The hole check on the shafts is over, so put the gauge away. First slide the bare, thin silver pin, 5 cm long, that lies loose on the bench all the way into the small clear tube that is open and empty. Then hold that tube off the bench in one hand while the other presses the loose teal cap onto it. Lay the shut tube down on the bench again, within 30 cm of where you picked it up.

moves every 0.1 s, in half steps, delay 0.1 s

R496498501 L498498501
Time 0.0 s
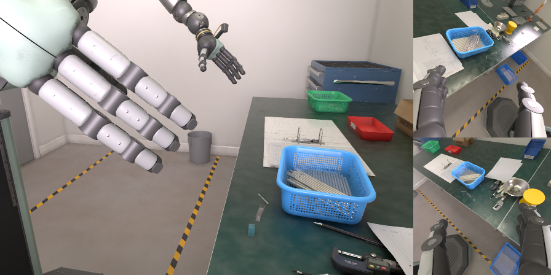C519 R484515324562565544550512414126t500425645i523574647m500574647r477574647e369492290 L515525492534564431422478442126t500576645i523426647m500426647r477426647e433425547

Ri500503499r500503499
Ri500511495r500511495
Ri500517491r500517491
Ri500521487r500521487
Ri500517489r500517489
Ri500512492r500512492
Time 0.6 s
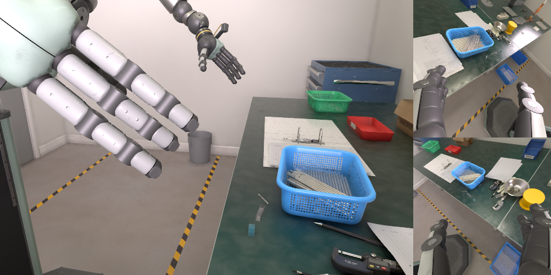C519 R483515324562565544550512414126t500425645i523592637m500574647r477592637e369492290 L515525492534564431422478442126t500576645i523426647m500426647r477426647e433425547

Ri500508494r500508494
hold
hold
Li500498499r500498499
Li500490495r500490495
Li500486493r500486493
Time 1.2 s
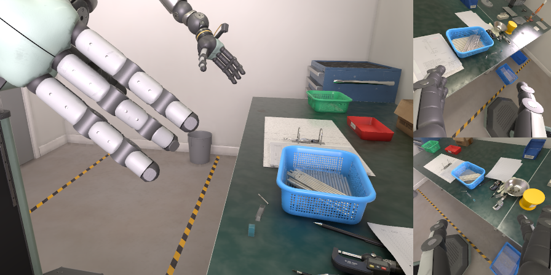C519 R483515324562565544550512414126t500424645i523603629m500574647r477603629e369492290 L515525492534564431422478442126t500576645i523425646m500426647r477425646e433425547

Li500480489r500480489
Li500485491r500485491
Li500487491r500487491
Li500491492r500491492
hold
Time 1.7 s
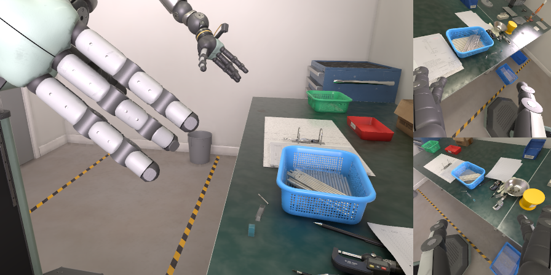C519 R483515324562565544550512414126t500424645i523603629m500574647r477603629e369492290 L515525492534564431422478442126t500576645i523402633m500426647r477402633e433425547

Lr500496497
hold
L500500503498496501500i500499500
L503502508495488504500i500500501e495512516
L505504511492482509500i500500501e487520527
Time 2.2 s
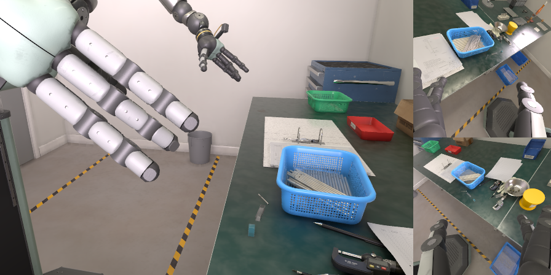C519 R483515324562565544550512414126t500424645i523603629m500574647r477603629e369492290 L515525493535563431424476440126t500576645i523397628m500426647r477397629e433425548

R497498502 L508504514488476511500e485528533
L509508516486470515500e481534539
L509512516484464519500i500499499e477544547
L509514516481460521500e477552549
L509518513477458522500e475562551
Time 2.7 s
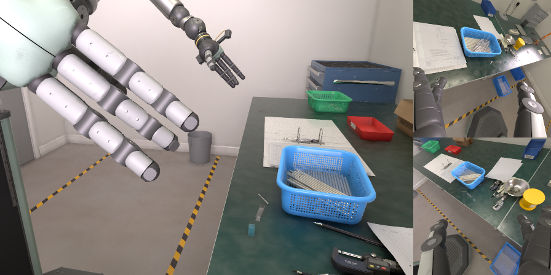C519 R483515324562565544550512414126t500424645i523603629m500574647r477603629e369492290 L518528496544560434447458426126t500576645i523399630m500426647r477397629e428433557

L508522507476458525500e477572549
L506524501474456529500e478582548
L505522494471456531500e480588544
L501524484471458531500e486596538
L498522477472462530500e491600529
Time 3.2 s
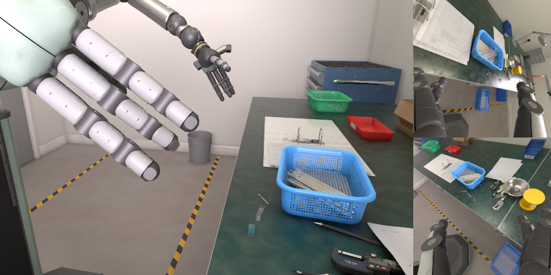C519 R483515324562565544550512414126t500424645i523603629m500574647r477603629e369492290 L521535496554558439492431428126t500576645i523399630m500426647r477397629e421453571

L496520468472466530500e497602522
L494518462471468528500e502606513
L492514459475472526500
L491510454477476527500
L491506454481478524500
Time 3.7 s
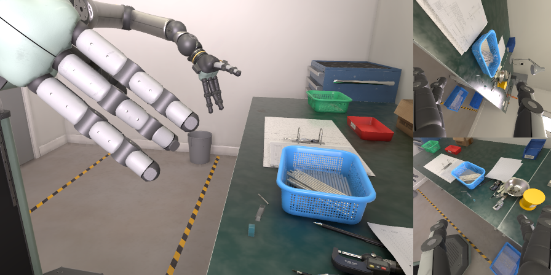C519 R483515324562565544550512414126t500424645i523603629m500574647r477603629e369492290 L520540486556558441532419451126t500576645i523399630m500426647r477397629e421480575

L492500456483482520500
L490498460485486516500
L490496463486488515500
L492496469489490513500e520554480
L495494476492492509500e515544484
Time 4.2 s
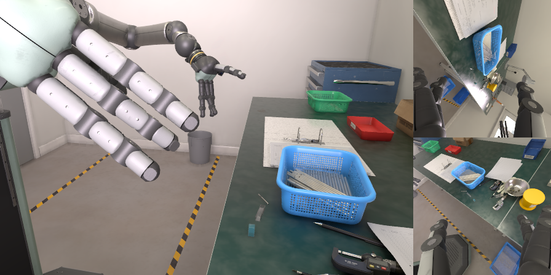C519 R483515324562565544549512414126t500424645i523603629m500574647r477603629e369492290 L518540474555559441552420469126t500576645i523399630m500426647r477397629e425499572

L495496484495494506500e514532485
L496496491
L498498497498500501500
hold
hold
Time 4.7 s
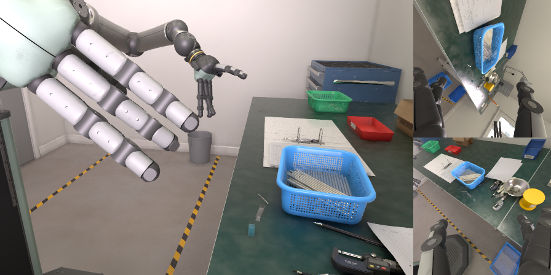C519 R483515324562565544550512414126t500424645i523603629m500574647r477603629e369492290 L518540471554559440556422474126t500576645i523399630m500426647r477397629e428506569

hold
hold
hold
L497496502
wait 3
R498502501 L497502502
R498514501e503518500 L497514502e500516500
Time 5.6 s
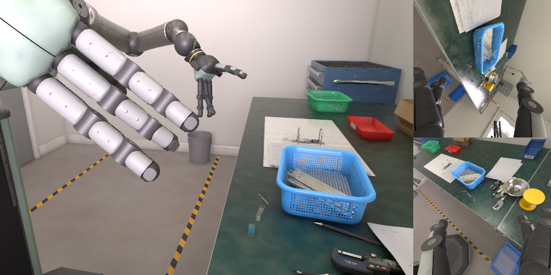C519 R483515324562565544550512414126t500424645i523603629m500574647r477603629e369492290 L517539471554559440556422474126t500576645i523399630m500426647r477397629e428506569

R496532501e503536500 L498530501e502534499
R496546501e500544500 L498546501e500546497
R498546501e498540501 L498546501e499544498
R498538501e500538500 L497540500e500540500
R496534501e502538499 L497536500e502540499
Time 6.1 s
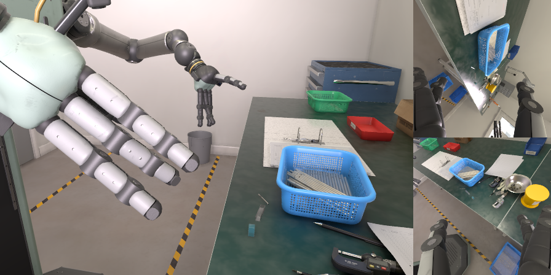C519 R484524324561565545550512414126t500424645i523603629m500574647r477603629e368500290 L517548471554559440556422474126t500576645i523399630m500426647r477397629e427513569

R496536501e502540499 L497534502e502540499
R497530500e504542499 L497530502e503540500
R498514501e507532500 L498516501e504528499
hold
hold
